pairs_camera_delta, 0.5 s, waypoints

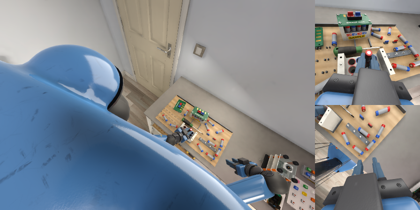R 444 342 632, -6 17 98, 98 -16 9, 30. L 245 200 810, 76 -12 64, 48 77 -42, 17. Base. Camera 874, 0 -48 -88

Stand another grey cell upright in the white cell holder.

R: position x=+0 y=+0 z=+0 | L: position x=+0 y=+0 z=+0 grip=+15 | base forward=+0 left=+0 turn_left=+0.0
